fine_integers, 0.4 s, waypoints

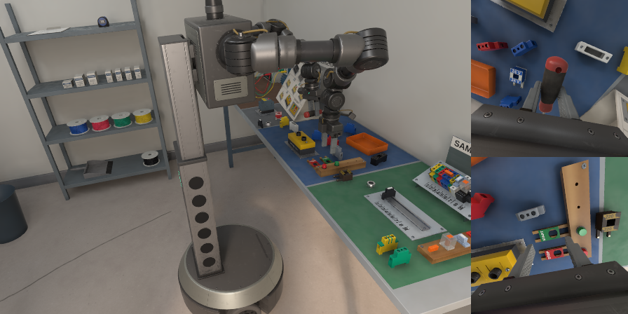R 441 -165 75, -1 0 -100, 0 -100 0, 59. L 536 143 100, 5 -17 -98, -19 96 -18, 32. Base. Camera -192 -1201 698, 19 86 -48, 96 -26 -8
44076,-16453,7490,-31403,62,153,5920,53586,14254,10031,-3084,30820,-2752,3175,0,0,0

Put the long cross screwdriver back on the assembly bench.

44129,-16460,7496,-31397,-29,107,5920,55382,15448,3827,221,31392,-58,0,2,0,4
